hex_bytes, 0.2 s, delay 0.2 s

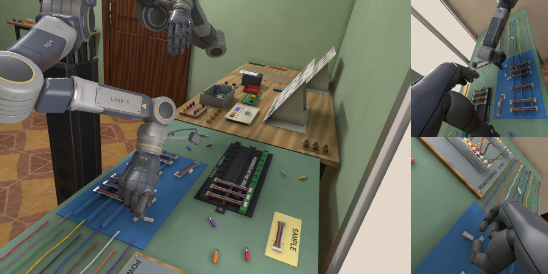R -85 466 527, 0 100 -1, -16 -1 -99, 7, tips 18 32 106, 18 63 108, 7 44 74, -10 41 66, -21 39 59. L -82 172 933, 1 97 -26, -6 26 96, 96, tips 15 12 123, 21 -106 124, 4 -106 125, -13 -107 122, -28 -104 102. Base. Camera 490, 5 44 90, 99 -12 0

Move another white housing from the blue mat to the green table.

800800800800800800EDA8008008008008008008008008008008008008008008007FB7FF801800800800000800800800800800800800800800800800800800800800800800800
